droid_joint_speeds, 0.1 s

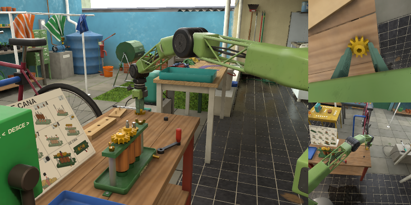R joints 13 79 40 0 61 -34, 1144 -253 16, 0 0 -100, 37 -93 0, 46. Torso joints 775. Base. Camera 59 793 524, 65 -70 -29, -73 -68 0

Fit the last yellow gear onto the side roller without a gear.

[0.00, 0.00, 0.00, 0.00, 0.00, 0.00, 0.94, 0.000, 0.000, 0.000, 0.00]
